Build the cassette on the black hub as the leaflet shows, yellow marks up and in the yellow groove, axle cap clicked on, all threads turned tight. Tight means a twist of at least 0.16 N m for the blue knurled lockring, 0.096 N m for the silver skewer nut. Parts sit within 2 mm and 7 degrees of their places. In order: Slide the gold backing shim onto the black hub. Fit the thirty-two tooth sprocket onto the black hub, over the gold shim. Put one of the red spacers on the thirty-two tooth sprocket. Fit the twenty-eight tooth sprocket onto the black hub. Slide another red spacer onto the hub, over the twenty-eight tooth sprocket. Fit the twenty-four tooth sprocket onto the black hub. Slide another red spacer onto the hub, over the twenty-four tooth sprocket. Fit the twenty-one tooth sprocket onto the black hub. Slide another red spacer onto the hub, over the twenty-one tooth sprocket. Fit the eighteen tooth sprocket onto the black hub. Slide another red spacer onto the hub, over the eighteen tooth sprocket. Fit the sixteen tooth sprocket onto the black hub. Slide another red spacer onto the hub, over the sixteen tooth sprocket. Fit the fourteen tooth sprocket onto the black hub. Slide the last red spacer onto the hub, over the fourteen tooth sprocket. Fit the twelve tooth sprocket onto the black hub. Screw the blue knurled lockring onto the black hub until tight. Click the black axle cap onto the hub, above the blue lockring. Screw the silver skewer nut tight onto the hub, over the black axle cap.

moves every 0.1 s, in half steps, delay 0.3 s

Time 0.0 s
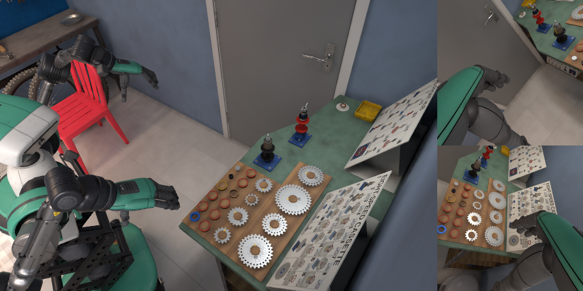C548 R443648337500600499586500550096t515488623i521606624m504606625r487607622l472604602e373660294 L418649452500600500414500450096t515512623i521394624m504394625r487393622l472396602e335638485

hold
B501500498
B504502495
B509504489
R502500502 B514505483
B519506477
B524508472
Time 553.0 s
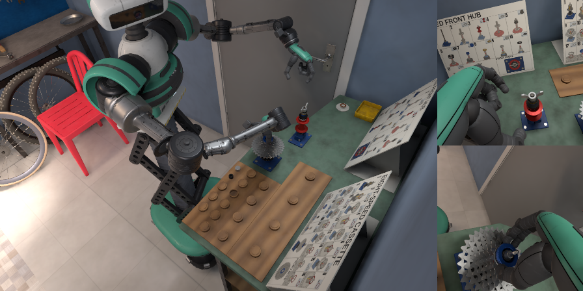C548 R527714447500600501503499600032t516523624i524569625m507571625r490543556l478542551e460651379 L562683494480591462412500547040t515491617i515415618m506457575r491460566l479461560e488666576

R500500502502578498500
R500500502502580500500t500513497
R502500502500584500500
R502500500500596500500
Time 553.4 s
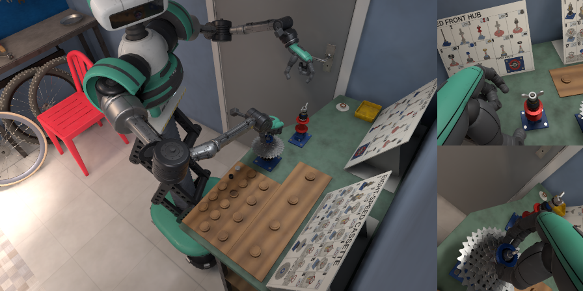C548 R527714447501600501563499578032t516523624i524569625m507571625r490543556l478542551e453648371 L562683494480591462412500547040t515491617i515415618m506457575r491460566l479461560e488666576

R504500501500608498500
R504500501500614498500e543542560
R504500499498616500500
R504500499498614502500
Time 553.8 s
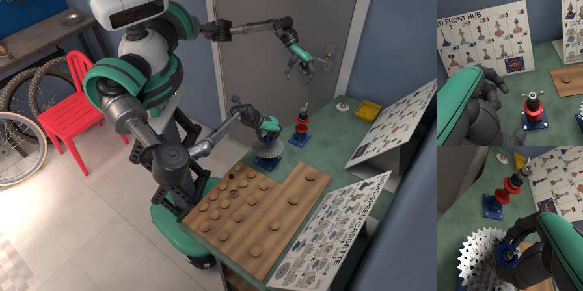C548 R527714447501600501596499528032t515523624i524569625m507571625r490543556l478542551e453652372 L562683494480591462412500547040t515491617i515415618m506457575r491460566l479461560e488666576

R502500498498614502500e549534595
R503500496498614500500
R500502498498614502500e545504595
R498504498500612502500i499496499e559448581
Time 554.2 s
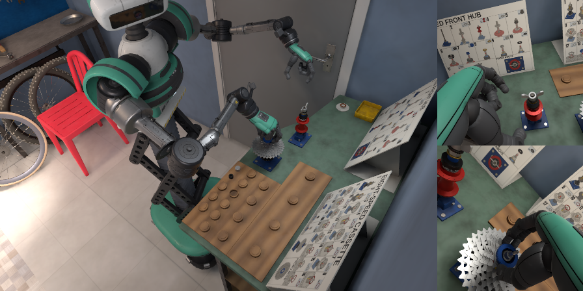C548 R527714447502600500591498459032t515523624i523569625m507571625r490543556l478542551e461661386 L562683494480591462412500547040t515491617i515415618m506457575r491460566l479461560e488666576

R499502496500606502500e561414569
R499500496500596502500e544426562
R499500496500580502500e526456551
R498500498500546502500
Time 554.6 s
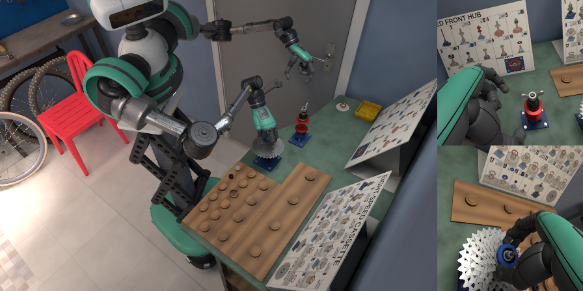C548 R528714447501600499534499406032t515523624i523568625m507571625r490543556l478542551e472660404 L562683494480591462412500547040t515491617i515415618m506457575r491460566l479461560e488666576

R498500498
R498500498500502500500
hold
hold
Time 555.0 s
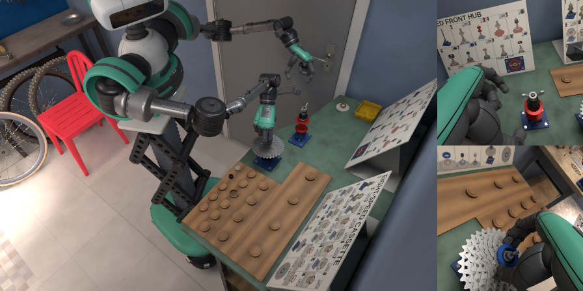C548 R528714447500600498471498404032t515523624i523569625m507571625r490543556l478542551e478650414 L562684495480591462412500547040t515491617i515415618m506457575r491460566l479461560e488666576

R498500498500498502500t501510498i500497499m500495498
R498502498500492502500t500503500i500499500m500498500
R498502498500480500500t500499500i500501500m500501500
R500500500500462500500t500499500i500502500m500502500e500484478
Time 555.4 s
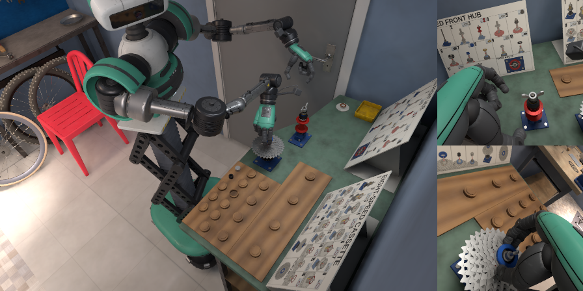C548 R528714447500600498470498405032t515522624i523568625m507570625r490543556l478542551e478650414 L562683494480591462412500547040t515491617i515415618m506457575r491460566l479461560e488666576

R500500500500432500500t499499500i500502500m500503500
R500500500500408500500t499498500i500503500m500503500
R498498502500396500500t499497500i500503500m500503500e485460431
R496498501500392502500
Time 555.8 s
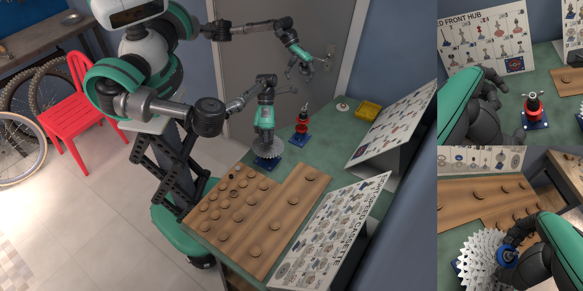C548 R528714447500600498483498401036t515520624i523570625m507572625r490543556l478542551e478649412 L562683494480591462412500547040t515491617i515415618m506457575r491460566l479461560e488666576

R496498501500392502500
R498500502500392500500i500502500r500499502l500499502e468460426
R498498502500394500500t500501500r500498506l500499503
R498498502502394500500r500499505
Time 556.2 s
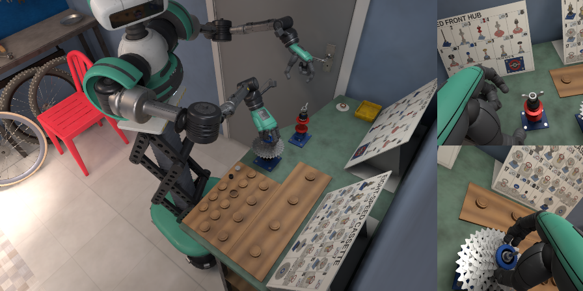C548 R528714447501600498559498419042t515517624i523573625m507575625r490543556l478542551e475641399 L562683494480591462412500547040t515491617i515415618m506457575r491460566l479461560e488665576

R498498500502392500500i500501500r500499503l501499506e451466431
R496498499502392500500r500500502
R496496499502398500500r500500502
R496498499502404500500r500500502e484446487 Le498500500
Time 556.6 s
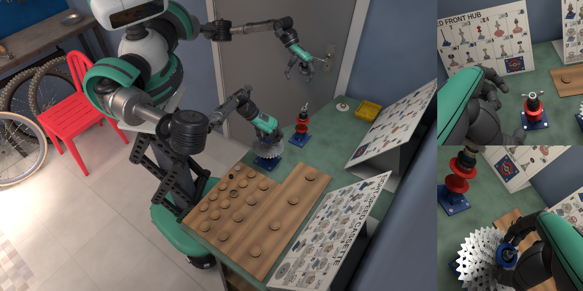C548 R527714447501600499596498473042t515518624i523575625m507575625r490541561l478541554e467634384 L562683494480591462412500547040t515491617i515415618m506457575r491460566l479461560e488666576

R500498498502422500500r500500502
R502496498502444500500r500500502
R503496496502458500500e511468520
R505496497500462498500m500497500r500499501e500510498
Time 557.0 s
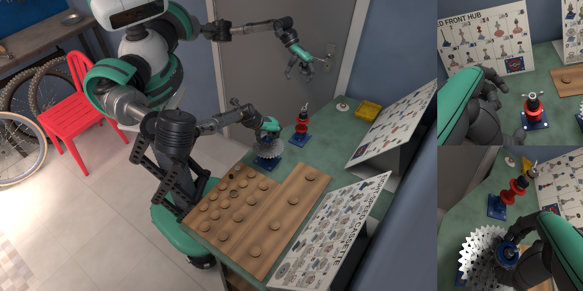C548 R526714447501600500586499551044t515518624i523575625m506578626r490541563l479540559e461626376 L562683494480591462412500547040t515491617i515415618m506457575r491460566l479461560e488666576

R502498500500462498500r500499501
R500500502500454500500m499500500l500499501e481592466
R500498500500440502500m500501500e482614475
R499500496502428502500
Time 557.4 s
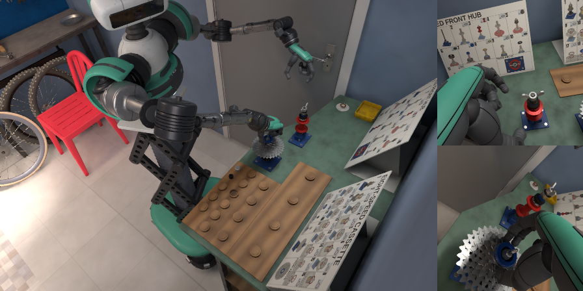C548 R527714447502600501566498575042t515518624i523575625m506575625r490541565l479540559e462618379 L562683495480591462412500547040t515491617i515415618m506457575r491460566l479461560e488666576

R501498496502418500500
R500502500500404500500
R502502500500396500500
R502500500500392500500
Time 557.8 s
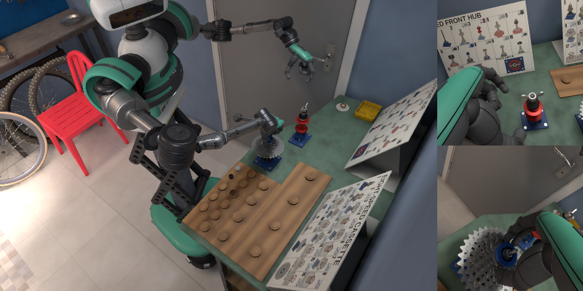C548 R527713447500600502528498596043t515518624i523575625m506576625r490540566l479539560e459637375 L562683494481591462412501547040t515491617i515415618m506457575r491460566l479461560e488666576

R500500498498392500500e560504599
R500500498498392500500
R502500498496398499500
R502500500496410499500e535492603
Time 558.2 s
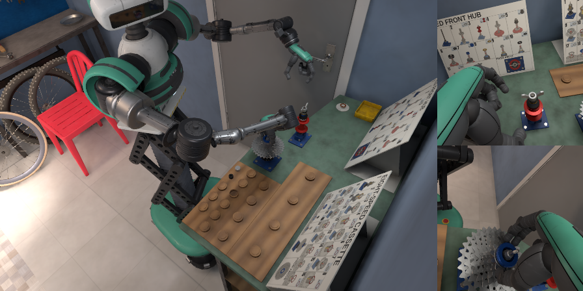C548 R527714447499600503456497590043t515518624i523575625m506576625r490540566l479539560e468646388 L562683494480591462412500547040t515491617i515415618m506457575r491460566l479461560e488666576

R502498498496436499500
R502496498496468499500
hold
R501500496
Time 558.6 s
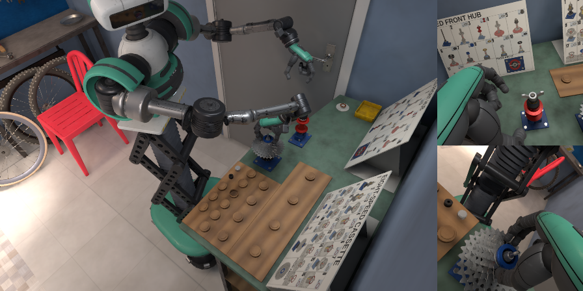C548 R527714447498600503410497543043t515518624i523575625m506576625r490540566l479539560e478646409 L562683494480591462412500547040t515491617i515415618m506457575r491460566l479461560e488666576

hold
hold
R500500500498502500500t500503500i500498501m500497500
R500500500500506500500t500505500i500496501m500495500
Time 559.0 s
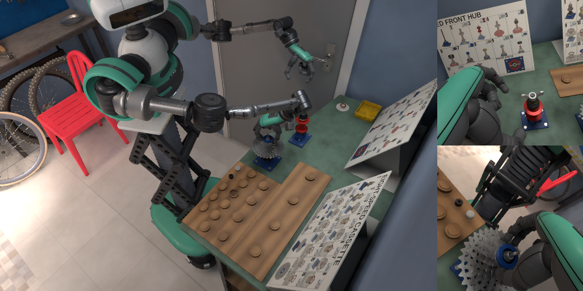C548 R527714446498600501407497536043t515518624i523575625m506576625r490540566l479539560e479645413 L562683494480591462412500547040t515491617i515415618m506457575r491460566l479461560e488666576

R500500500500512500500m500495500
R498500500500522500500t500505500i500494500m500495500
R498500500500540498500t500502499i500498499m500498499
R498500500500562498500t501507499i500496499m500496499r500500499l500501499e483496430
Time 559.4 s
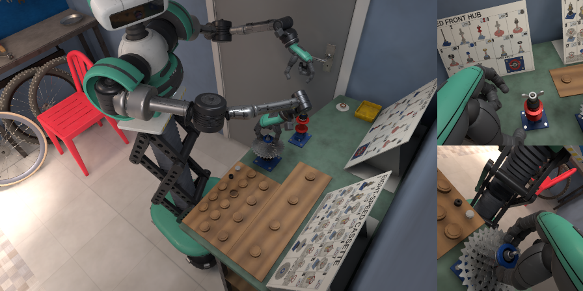C548 R527714446498600501408498538037t515521624i523573626m506573626r490540566l479539560e479645413 L562683494480591462412500547040t515491617i515415618m506457575r491460566l479461560e488666576

R500500500500586498500t502513497i500495499m499494498r500500497l501500497
R500498500502602500500t502515497i499494499m499493498l501501497e453494393
R500498500502612498500i499493499m499492498r500500497
R500498500502614498500t502514497i499493498r500500497l501500497e438482398
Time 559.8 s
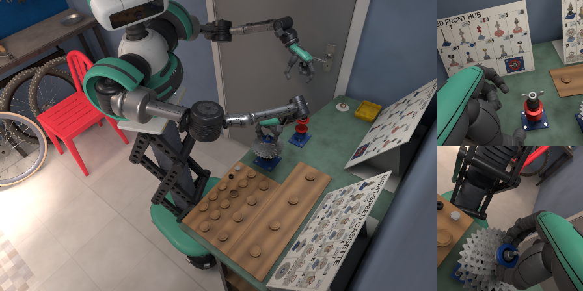C548 R527714447499600501421499561034t514522624i524570625m507572625r490540566l478539559e476645404 L562683494480591462412500547040t515491617i515415618m506457575r491460566l479461560e488666576

R500498500502614498500l500500498
R502498500502610498500m500491497r500500497l500500498e454448437
R502498500502588498500r500500497l500500498
R502498498502564498500
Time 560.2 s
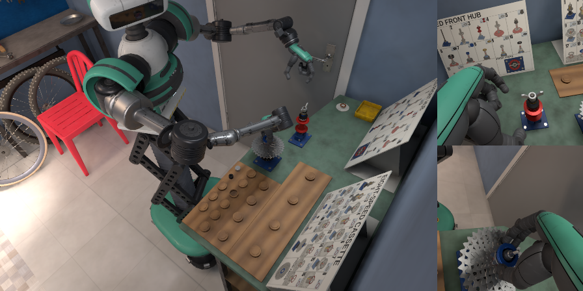C548 R526714447499600501494499600032t515524624i524569625m506572625r490540561l479539555e466643383 L562683494480591462412500547040t515491617i515415618m506457575r491460566l479461560e488666576

R502498498500552498500t501513497r500501498l500501498e498438498
R502498498500548498500t500512498m500492498
R500498498500548500500t500513497r499501499e510438516
R500498498500546500500r499501499l500501499e501476504
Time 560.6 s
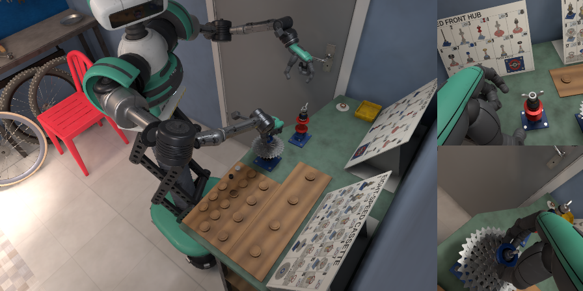C548 R527714447500600502550498587032t515524624i524569625m506572625r491540558l479540553e459633375 L562683494480591462412500547040t515491617i515415618m506457575r491460566l479461560e488666576

R500498500500546500500e492518488 Le500502500
R500500498500548500500t501511498r500501499l500501499
R500498498500548500500t501509498i499495499m499493498r500502499
R502500498500562500500
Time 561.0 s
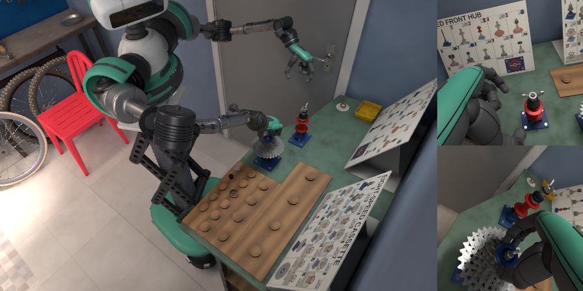C548 R527714448501600501572499569032t515524624i524569625m507572626r490541557l478541552e461623377 L562683495480591462412501547040t515491617i515415618m506457575r491460566l479461560e488666576

R502500498500588500500t501511498i499494499m500492498e514544514
R502500498498606498500t500513497i499493498
R504500499498612498500t500511498i499493499e546534554
R504500499500614498500t500513497m499492497
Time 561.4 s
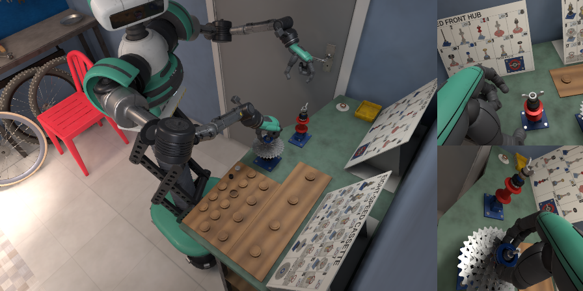C548 R527714448501600501592499538032t515524624i524570625m506572626r490543556l478542551e459631374 L562683494480591462412500547040t515491617i515415618m506457575r491460566l479461560e488666576

R505500497500614500500t500514497e551536582
R503502496500614500500
R501502496498614500500m500493498e538538588
R501502496498614502500
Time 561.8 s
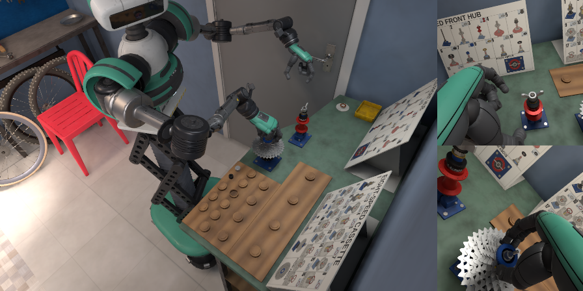C548 R528714447502600500589498454032t515523624i524568625m507571625r490543556l478542551e467639384 L562683494480591462412500547040t515491617i515415618m506457575r491460566l479461560e488666576

R501502496498614502500
R499502496500606502500e518520576
R499502496500592500500t504515497e516500562
R499500496500566500500
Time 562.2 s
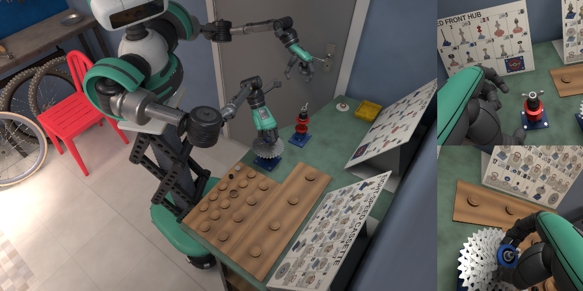C548 R528714447501600499528499404032t514522624i524568625m507571625r490543556l478542551e475648401 L562683494480591462412500547040t515491617i515415618m506457575r491460566l479461560e488666576

R498500498500532500500e507496521
hold
hold
Rt502512497i499497499m499495498
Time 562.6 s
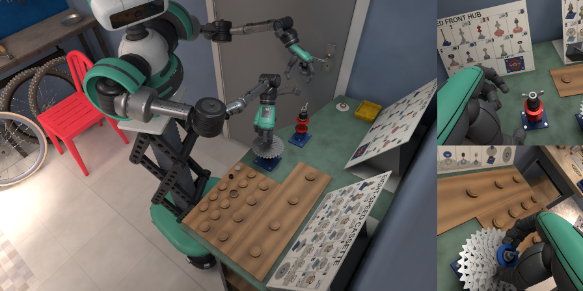C548 R528714447499600498471498404032t514522625i524568625m507570625r490543556l478542551e478650414 L562683494480591462412500547040t515491617i515415618m506457575r491460566l479461560e488666576

Rt502511498i499498499m500496499
Rt501505499i500499499m500498499
R498500498500498500500t500500501i500499500m501500500
R498500498500488500500t500499500i500500501m500501500
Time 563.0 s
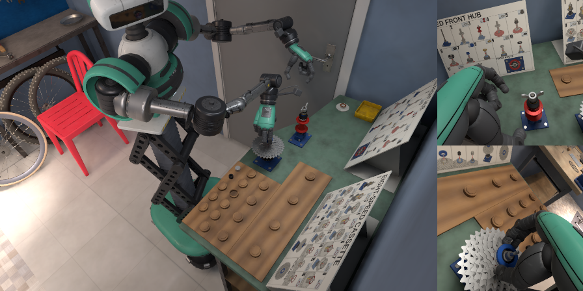C548 R528714447499600498470498405032t515522624i524568625m506570625r490543556l478542551e478649414 L562683494480591462412500547040t515491617i515415618m506457575r491460566l479461560e488666576

R500500500500472500500t500499500i500501500m500502500
R500502502498448500500t500499499i500502500m500503500
R500502502500420500500t499498500i500503500m500503500
R498500502500400500500t499496500i500507500m500505500r500499504l501498502e489462433
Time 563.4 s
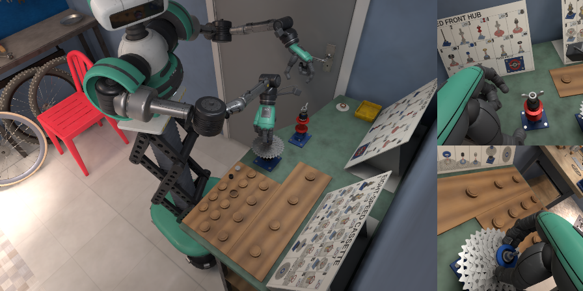C548 R528714446499600498473498404035t515520625i524568625m507571625r490543556l478542551e478649414 L562683494480591462412500547040t515491617i515415618m506457575r491460566l479461560e488666576

R498500500500392500500m500505501l501497503
R498500500500392500500r500498507l500498505
R498498502500394500500i500501500m499500500e469460422
R496498501500394500500r500501503l500500502
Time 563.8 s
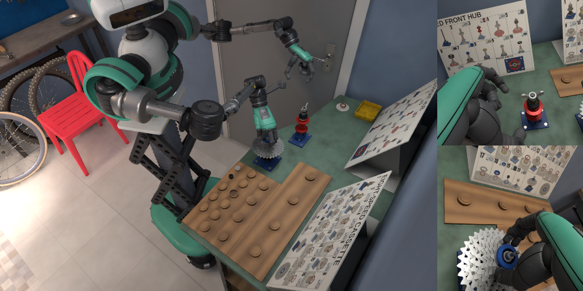C548 R528714447501600498534498406042t515517625i524574625m507576625r490542558l479541552e477645405 L562683494480590462412500547040t515491617i515415618m506457575r491460566l479461560e488666576

R496498501500394500500m500498500r500500502l501500502e456462424
R498498500500392500500t500502500r500500502
R498496500502392500500e452464437
R498496498502396500500l500500502
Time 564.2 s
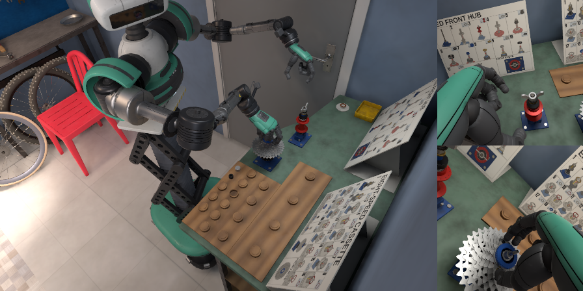C548 R527714447501600499590498456046t515516625i524576625m506577625r490541563l478539556e471637389 L562683494480591462412500547040t515491617i515415618m506457575r491460566l479461560e488666576

R498498498502402500500r500499501
R498498498502412500500m500499499e495440503
R500498500502434500500m500498499
R502496498502452500500m500497499e514448527
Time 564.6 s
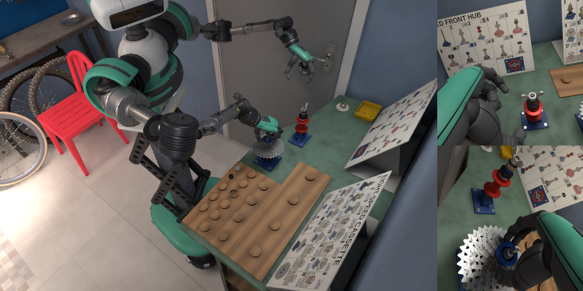C548 R527714447501600499596499529044t515517625i524576625m506577626r490541565l479539559e462629377 L562683494480591462412500547040t515491617i515415618m506457575r491460566l479461560e488666576

R505498497502462500500m500496499e506484511
R505496497500464498500
R502500500500462500500m500499500e485568471 Le500502500
R500500500500450500500m500501501e479604466
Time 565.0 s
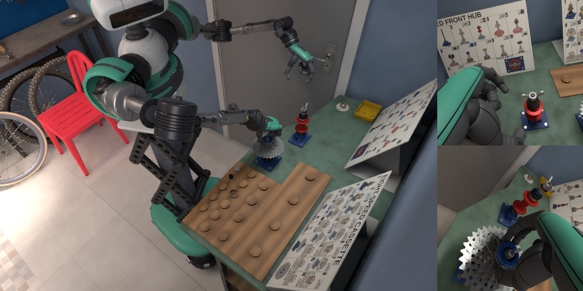C548 R526714447501600501573499568044t515517625i524576625m506577625r490540566l479539559e462618379 L562683494480591462412500547040t515491617i515415618m506457575r491460566l479461560e488666576

R500500498500434500500e483618481
R500498498500424500500m500501500
R500500498500412500500
R500502500500400500500
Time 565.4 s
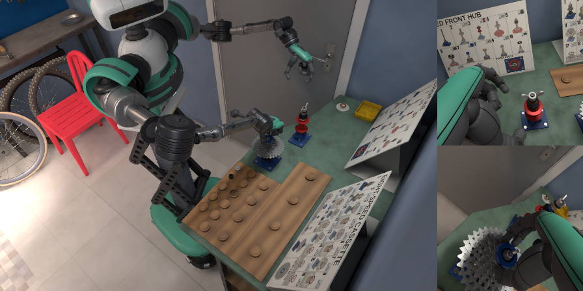C548 R527714447501600501548499588043t515517625i524576625m506576625r490540566l479539559e460629375 L562683494480591462412500547040t515491617i515415618m506457575r491460566l479461560e488666576

R500500500500394500500
R502500500498392500500e565510596
R502500500498392502500
R502500498498392502500
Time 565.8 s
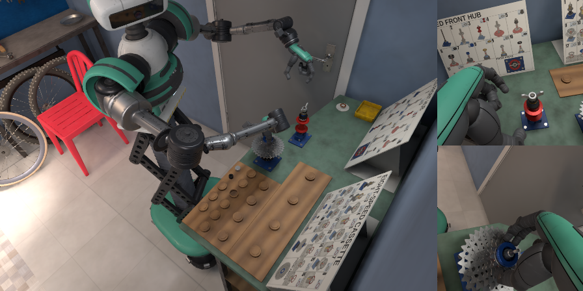C548 R527714447500600502485498599043t515518625i524576625m506576625r490540566l479539559e463644380 L562683494480591462412500547040t515491617i515415618m506457575r491460566l479461560e488666576

R500500498498402500500e543492609
R500498500496418499500
R502496498494450499500
R502498498496478499500
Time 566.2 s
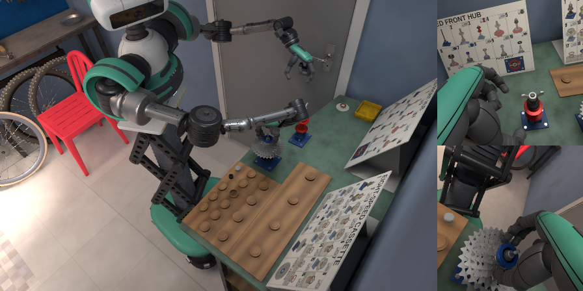C548 R527714446498600503427497569044t515518625i524576625m506576625r490540566l479539559e475647401 L562683494480591462412500547040t515491617i515415618m506457575r491460566l479461560e488666576

hold
hold
hold
hold
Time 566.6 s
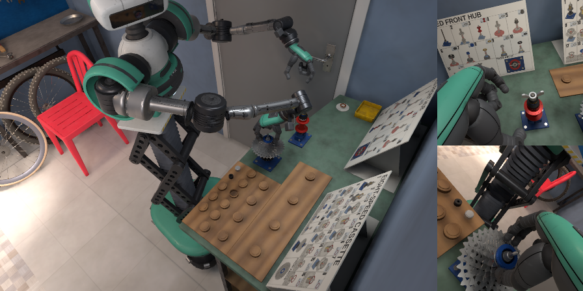C548 R527714447497600502406497535044t515518625i524576625m506576625r490540566l479539559e479645413 L562683494480591462412500547040t515491617i515415618m506457575r491460566l479461560e488666576

R500500500498502498500t500506500i500495500m500495500
R500500500498506498500
R500500498500514500500i500495500m500495500
R500500500500522500500t500501500i500498500m500499500
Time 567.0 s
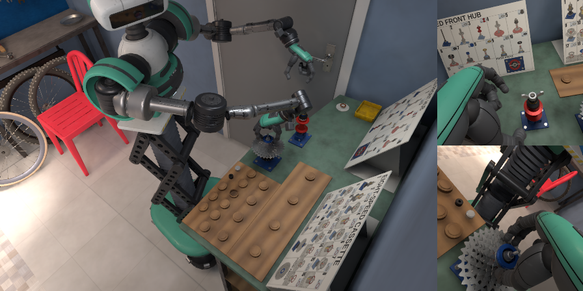C548 R527714446498600501406497535043t515518625i524576625m506576625r490540566l479539559e479645414 L562683494480591462412500547040t515491617i515415618m506457575r491460566l479461560e488666576

R498500500500540500500t500506499i500498500m500497499e489496456
R498500500500562500500t501511497i499496499m500495498r500500497l500500498
R498500500502586500500t502515496i499494498m500493498l501500497e467496405
R498500500502602498500r500500497
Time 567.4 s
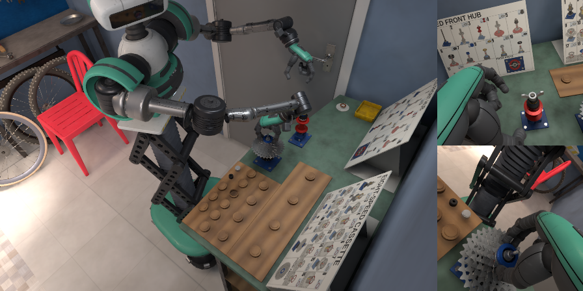C548 R527714446498600501410498544035t515522625i524571625m506573625r490540566l479539559e478645411 L562683494480591462412500547040t515491617i515415618m506457575r491460566l479461560e488666576

R498498500502612498500t502514497i499494499m499492498r500500497l501501497
R500498500502614498500r500500497e436484398
R500498502502614498500r500500497l500500498
R502498502500610498500r500500497l500500498e452446435
